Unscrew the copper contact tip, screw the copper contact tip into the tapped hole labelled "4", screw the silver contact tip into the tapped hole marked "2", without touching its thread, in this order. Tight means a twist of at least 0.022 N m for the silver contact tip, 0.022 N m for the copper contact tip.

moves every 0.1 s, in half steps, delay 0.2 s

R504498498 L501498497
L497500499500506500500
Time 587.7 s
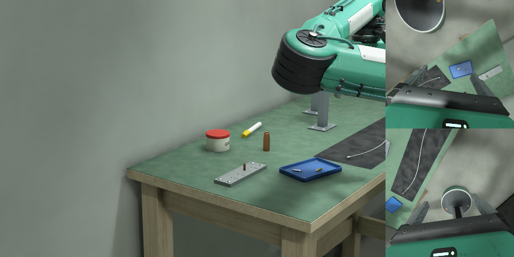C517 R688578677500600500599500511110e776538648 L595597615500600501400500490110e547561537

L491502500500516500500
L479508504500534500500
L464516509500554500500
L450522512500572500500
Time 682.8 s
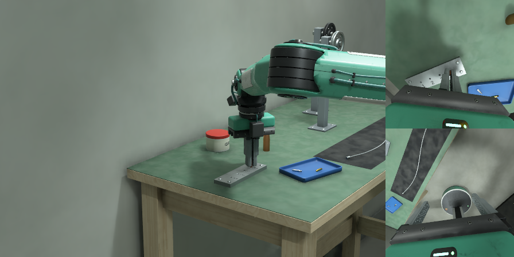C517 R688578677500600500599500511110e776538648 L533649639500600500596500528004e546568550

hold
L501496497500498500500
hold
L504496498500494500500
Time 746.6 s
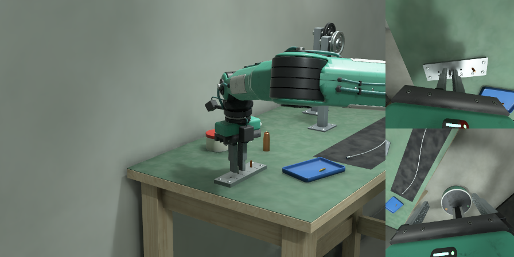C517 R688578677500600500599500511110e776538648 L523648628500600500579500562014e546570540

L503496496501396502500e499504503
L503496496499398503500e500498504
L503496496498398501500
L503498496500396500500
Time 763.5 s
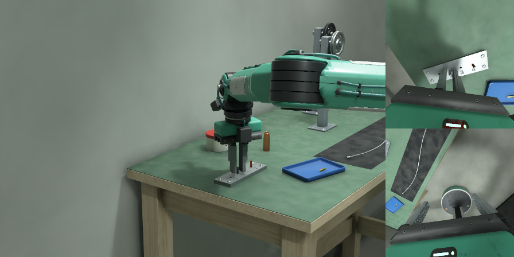C517 R688578677500600500599500511110e776538648 L523649628500600499592500540015e545571540

L503496496501398502500
L503496496501396502500
L503496496501394502500e500502500
L503498496500394500500
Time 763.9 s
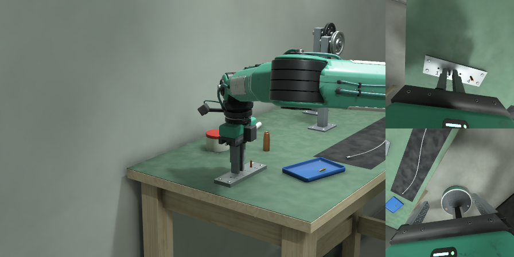C517 R688578677500600500599500511110e776538648 L523648628500600500546500589014e545571540

L503496496500394500500e499502507
L503498496500392500500
L503496496501394502500
L504498494501394502500
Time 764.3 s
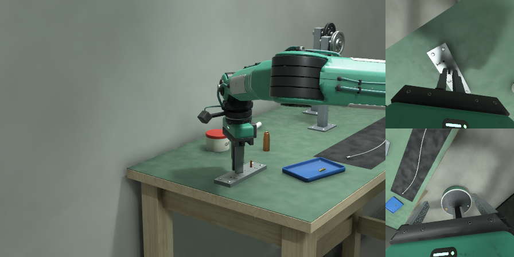C517 R688578677500600500599500511110e776538648 L523648628500600500468500595014e546570540

L504496494500392500500
L503496496500392500500e499506503
L503498496500394500500
L503496496500392500500e500498504
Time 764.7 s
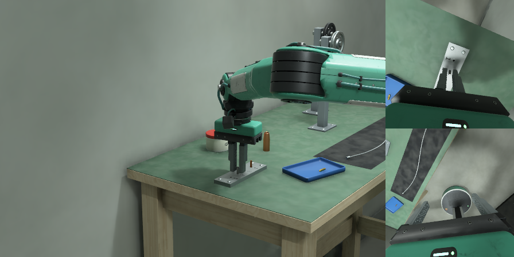C517 R688578677500600500599500511110e776538648 L523648628500600500409500541014e546568540

L503496496498392501500
L503496496499394503500e500496509
L503498496501394502500
L503496496501394502500
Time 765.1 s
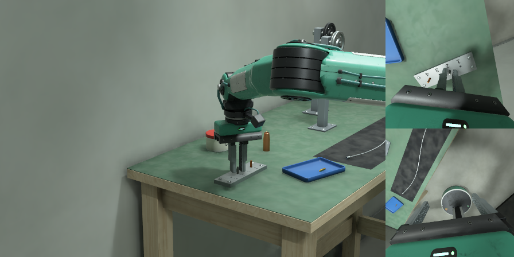C517 R688578677500600500599500511110e776538648 L523648628500600499408500461014e546566541

L503496496500392500500e502490508
L503496496500392500500
L503496496501394502500
L503496496501394502500e503484510
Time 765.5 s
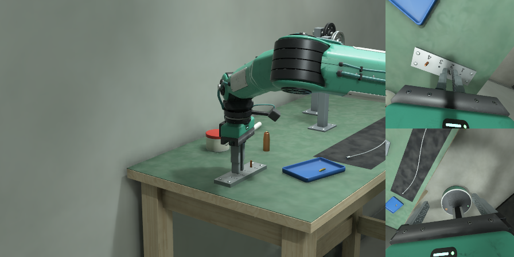C517 R688578677500600500599500511110e776538648 L523648628500600499465499406014e546563543

L503496496501394502500
L503498496501392502500
L501496497501392502500e505480513
L503496496500394500500
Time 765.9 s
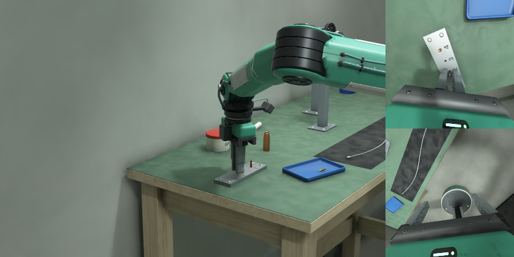C517 R688578677500600500599500511110e776538648 L523648628499600499544500410014e547559544

L503496496501394502500
L503498496501412502500e505480515
L501498497501440502500
L502496499500468500500
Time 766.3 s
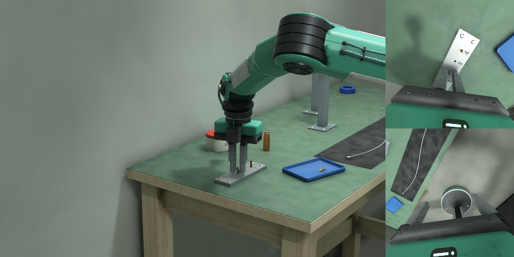C517 R688578677500600500599500511110e776538648 L523648628499600499595500468014e548554546

L504496498502488499500
hold
L503496496500500500495
hold
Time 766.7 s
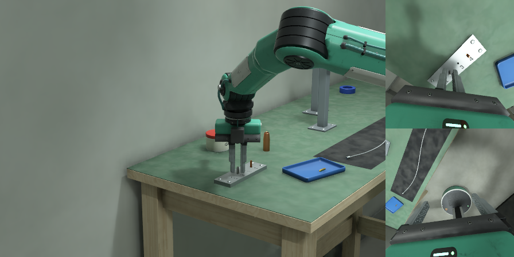C517 R688578677500600500599500511110e776538648 L523648628500600500599500489014e549552548

hold
L501498497500500500497
hold
hold
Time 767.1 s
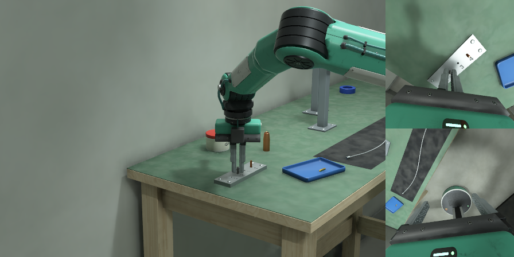C517 R688578677500600500599500511110e776538648 L523648628500600500599500489005e549552548

hold
L501498497501500502497
L501498497501500502504
hold
hold
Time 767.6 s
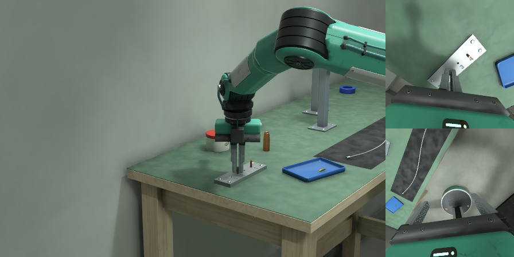C517 R688578677500600500599500511110e776538648 L523648628500600500599500489005e549552548

hold
hold
L501498497500536500500
L501498497500574500500
L501498497500592500500e494524492
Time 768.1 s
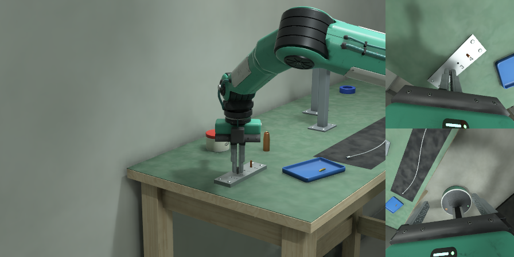C517 R688578677500600500599500511110e776538648 L523648628500600500599500486005e549552548

L503498496500600500500
L504498498500602500500
L503498496500602500500e495524494
L503498496501602497500
